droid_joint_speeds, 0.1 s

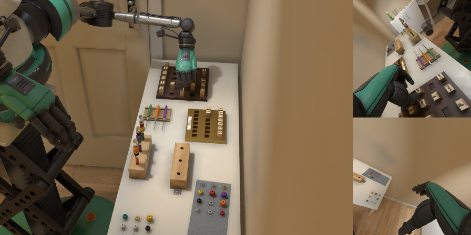R joints 99 79 -45 121 -88 104 -140, 368 -307 479, -1 0 -100, 100 0 -1, 96, tips 15 -12 123, 21 106 124, 4 106 125, -13 107 122, -28 104 102. L joints 11 62 -5 79 99 -84 -88, 409 437 66, 1 0 -100, -22 98 0, 13, tips 15 -27 124, 15 -66 126, 6 -43 74, -10 -40 66, -22 -39 60. Torso joints 304. Base. Camera 795 -789 1036, -24 71 -66, 95 31 0

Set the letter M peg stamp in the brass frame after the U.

[0.00, 0.00, 0.00, 0.00, 0.00, 0.00, 0.00, 0.00, 0.000, 0.000, 0.000, 0.000, 0.000, 0.000, 0.000, 0.000, 0.000, 0.000, 0.000, 0.000, 0.000, 0.000, 0.000, 0.00, 0.00, 0.00, 0.00, 0.00, 0.00, 0.00, 0.89, -0.002, -0.017, 0.000, 0.001, 0.026, -0.009, 0.000, 0.000, 0.000, 0.000, 0.000, 0.000, 0.000, 0.000, 0.000, 0.000, 0.000, 0.000, 0.00]
